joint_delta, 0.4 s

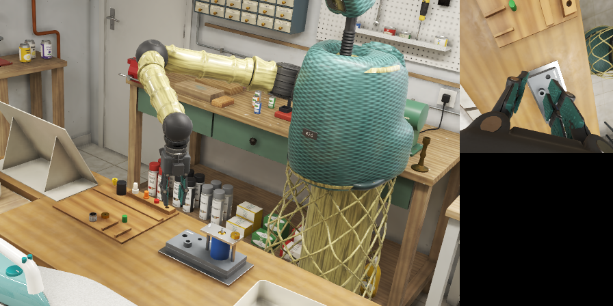R joints 102 39 74 104 -83 -79 4, 738 -114 182, 0 0 -100, -86 51 0, 40. Torso joints 694. Camera 1878 1053 1042, -70 -59 -39, -67 74 9

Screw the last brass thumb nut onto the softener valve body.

R504542493492498493258500 T499
